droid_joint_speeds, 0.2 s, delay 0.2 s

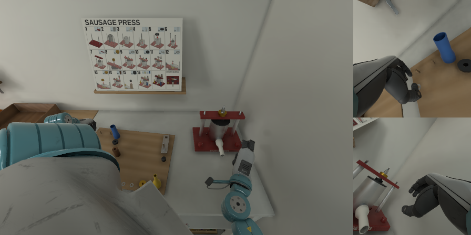R joints 24 -3 -63 81 -76 -44 98, 497 129 157, 77 34 -54, 55 6 83, 40, tips 15 19 124, 21 74 125, 4 74 125. L joints -33 30 67 80 52 -55 -12, 100 737 42, 0 -1 -100, -63 -78 0, 13, tips 17 -27 107, 17 -67 108, 6 -44 74. Torso joints 424. Base. Head 47 42. Camera 91 62 627, 50 54 -67, 74 -68 0

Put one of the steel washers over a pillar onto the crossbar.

[0.00, 0.00, 0.00, 0.00, 0.00, 0.00, 0.00, 0.58, 0.000, 0.000, 0.000, 0.000, 0.000, 0.000, 0.000, 0.000, 0.000, -0.01, 0.00, 0.01, 0.01, 0.00, 0.00, 0.00, 0.87, 0.000, 0.000, 0.000, 0.000, 0.000, 0.000, 0.000, 0.000, 0.000, 0.000, 0.000, 0.000, 0.00, 0.00, 0.00]
